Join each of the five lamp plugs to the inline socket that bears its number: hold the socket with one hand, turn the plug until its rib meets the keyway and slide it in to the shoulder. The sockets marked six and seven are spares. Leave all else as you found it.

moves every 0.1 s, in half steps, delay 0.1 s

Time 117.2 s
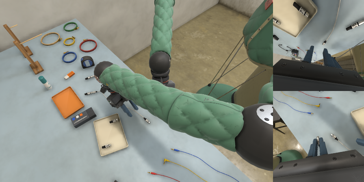C557 R526669331505581441401495486009e550602482 L494668327544581460565503576032e561577273

R535476539489522501500 L535528516506512502500
R526486526492516500500 L525520509504508501500
R518490517494512500500 L517514507504506501500
R511492511 L511506505e492504508
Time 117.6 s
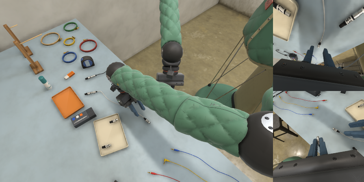C557 R532665337495576436400495501009e551592494 L501674330540583460571501571032e564580270

R508492508499504502500 L507502504
hold
hold
L502496501500500500500
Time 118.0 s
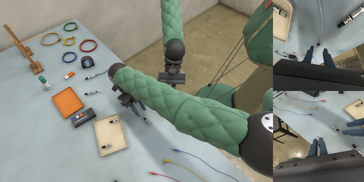C557 R533664339493576435400494504009e551590496 L502675330539583460571500570032e564580270

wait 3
L515502492500502500487
L526510480
L533518470
L533522472500502500500
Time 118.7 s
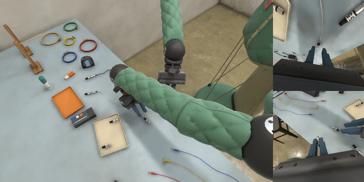C557 R533664339493576435400494504009e551590496 L504676328539583460572500570019e566581268

L524524482
L512524493
L506522500e484508514
L502516501
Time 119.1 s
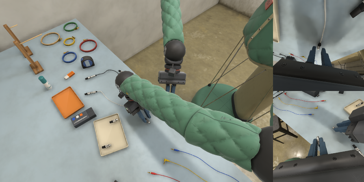C557 R533664338493576435400494504009e551590496 L508682324539583460572500569019e569583265

L502508501
hold
hold
L502498501500500500481
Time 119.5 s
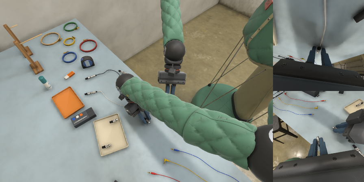C557 R533664338493576435400494504009e551590496 L508684324539583459572500569019e569583265

hold
hold
hold
hold
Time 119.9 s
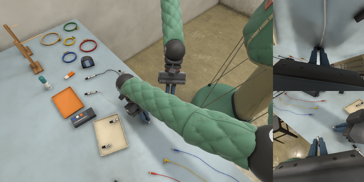C557 R533664338493576435400494504009e551590496 L508684323539583459572500569010e568584265

hold
R499494504498504499500 L503480503501496498500
R493492504496506501500 L503462503501490498500
R490488508494510500500 L501458502500478494500
R488486507494512500500 L501464502498468491500
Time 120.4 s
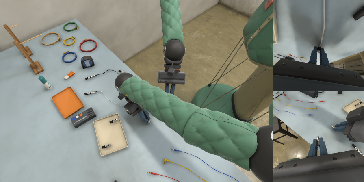C557 R532664339491575434400494506009e551590496 L508681324540583461570499571010e569583265

R485486508493514502500 L501472504501462490500
R483488508493514502500e501508504 L500472506501462490500e484502514
R485490508493514502500e500510506 L500474506501462488500
R485490508491514502500e500516506 L497474510501462488500
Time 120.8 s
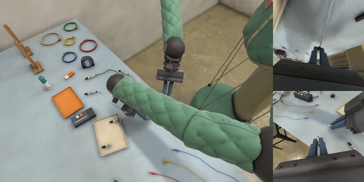C557 R529662340485572432401494515009e551590499 L508676324554579473551495586010e569583265

R485492508491514502500e500522506 L499478510501460490500
R485490508494514500500e500528508 L499478512499460489500
R485492508494514500500e500528508 L497478512501460490500
R485492508493514502500e501530504 L497478512501462490500
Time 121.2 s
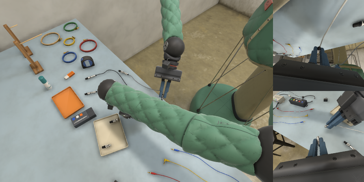C557 R525661342477568430403494525009e552593502 L507671326566575490524492597010e569583265

R485496508493514502500 L499484512501462490500
R483492508491514502500 L496480513501462488500
R485496508491512502500 L496482513501460488500
R485496508493512502500 L496484513501460490500
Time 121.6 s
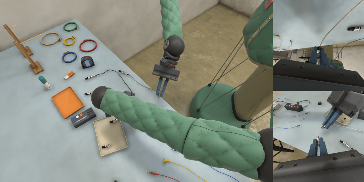C557 R521660343470564430406495535009e552600505 L506668328572569509497491600010e570584264

R485496508494514500500 L496484515501460490500e500508500
R485496508494514500500 L496484515501462490500e498508501
R485498508493514502500 L496484515501462490500e500506500
R485496508491514502500 L496486515501460490500e504516495
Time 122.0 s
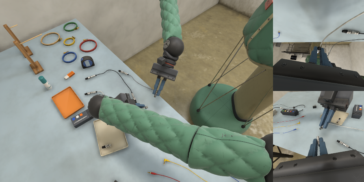C557 R518660345463561430410496544009e553607507 L505665331571564529469491595010e572585261

R485500508491514502500 L496486515501460490500e509528490
R485498508493514502500 L496486513501462490500e514530487
R486504506493514502500 L498488514501462488500
R485500508493514502500e506534493 L496486513501462488500
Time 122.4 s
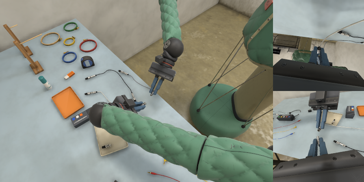C557 R514660346456557431415498553009e555617509 L503664334565559548444495582010e577589257

R488500507494512500500e505526495 L497488512500466492500
R490498508496508501500e505526495 L499490510500472494500
R495502505496506501500e504526493 L500492508501480496500
R497500503 L501494504501488496500
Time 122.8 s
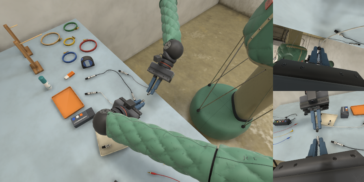C557 R511661347450554432419499559009e556623509 L502662336556554563426499567010e582589253

R499498502498504501500 L501494502501492498500e495514503
R499498502 Le493518504
L501496502500498500500
hold
